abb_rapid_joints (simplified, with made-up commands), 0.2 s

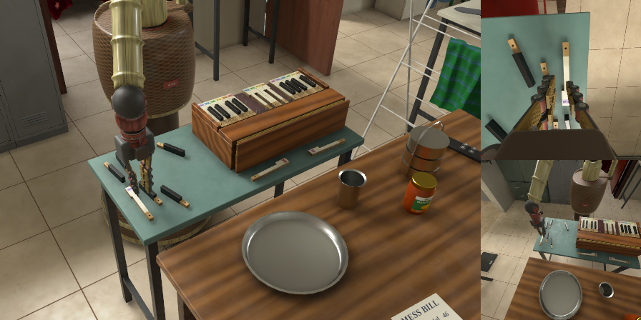R joints 30 46 27 65 1 43 -30, 639 -345 68, -1 1 -100, -1 -100 -1, 20. Torso joints 255. Base. Camera 1565 -721 975, -61 47 -64, 59 81 4
MoveAbsJ [29.8,46.0,26.7,64.8,0.8,42.8,-29.6], v10, fine, tool0;
g_MoveTo 19.6;
Set_torso [254.9];
Set_base [0.0,0.0,0.0];

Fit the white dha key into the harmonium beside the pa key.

MoveAbsJ [30.5,48.2,26.5,63.1,0.2,41.6,-29.9], v150, fine, tool0;
Set_base [0.0,0.1,0.0];
